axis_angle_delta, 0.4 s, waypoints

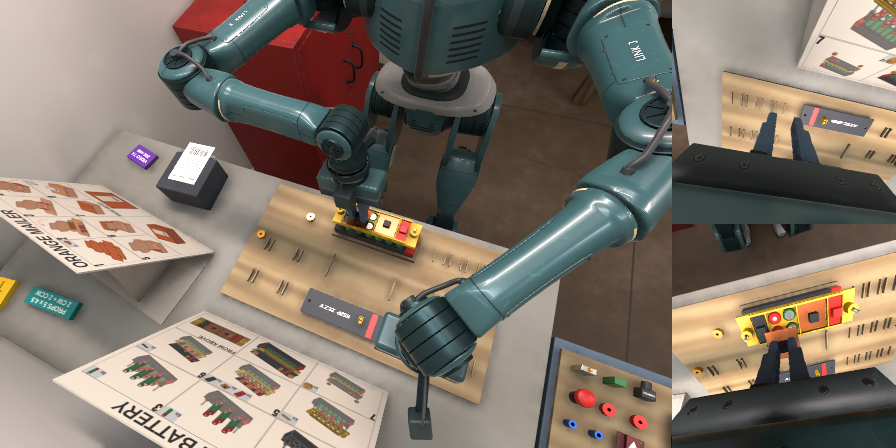R 394 -36 127, 9 10 -99, 0 100 10, 13. L 602 133 143, 0 0 -100, -1 -100 0, 22. Base. Camera 663 97 701, -37 -26 -89, -38 92 -11

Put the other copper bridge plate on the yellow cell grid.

right position: -1.4 0.9 -1.7; rotation: 0.69 -0.73 0.00 0.7; gripper: 0.0
left position: 0.0 0.0 0.0
base: 0.0 0.0 0.0
